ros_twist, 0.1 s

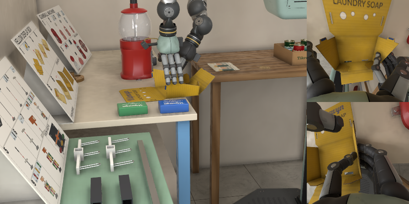R 467 -94 34, 54 28 -79, 17 -96 -22, 0, tips 0 -10 144, 23 6 147, 0 6 146, -23 7 146. L 480 15 76, 4 -16 -99, 26 -95 17, 126, tips 0 102 125, 23 -102 128, 0 -102 129, -23 -102 129. Base. Camera 456 1525 460, 5 -95 -31, -100 -4 -3

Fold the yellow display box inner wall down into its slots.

right_twist: {linear: {x: 0.000, y: 0.000, z: 0.000}, angular: {x: 0.00, y: 0.00, z: 0.00}}
right_gripper: {position: 0.000}
right_thumb: {thumb_x: 0.000, thumb_y: 0.000, thumb_z: 0.000}
right_index: {index_x: 0.000, index_y: 0.000, index_z: 0.000}
right_middle: {middle_x: 0.000, middle_y: 0.000, middle_z: 0.000}
right_ring: {ring_x: 0.000, ring_y: 0.000, ring_z: 0.000}
left_twist: {linear: {x: 0.009, y: -0.061, z: -0.022}, angular: {x: 0.04, y: 0.05, z: 0.07}}
left_gripper: {position: 0.126}
left_thumb: {thumb_x: 0.000, thumb_y: 0.000, thumb_z: 0.000}
left_index: {index_x: 0.000, index_y: 0.000, index_z: 0.000}
left_middle: {middle_x: 0.000, middle_y: 0.000, middle_z: 0.000}
left_ring: {ring_x: 0.000, ring_y: 0.000, ring_z: 0.000}
cmd_vel: {linear: {x: 0.000, y: 0.000}, angular: {z: 0.00}}
